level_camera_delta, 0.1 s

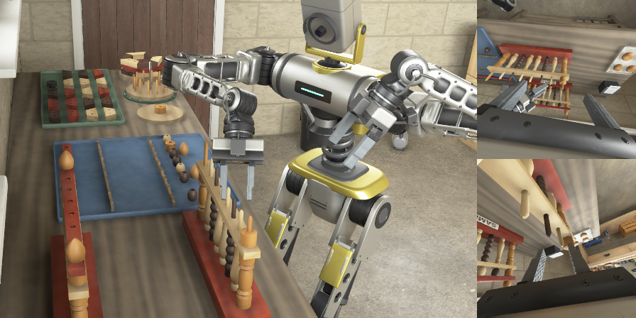R 35 650 1195, 1 78 -63, 100 -4 -3, 44. L 247 523 1182, -53 85 -6, 11 0 -99, 110. Base. Camera 918, 3 43 90, 100 -6 0

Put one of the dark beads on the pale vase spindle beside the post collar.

R470482555503496496500 L500500500500500500500 B500500500
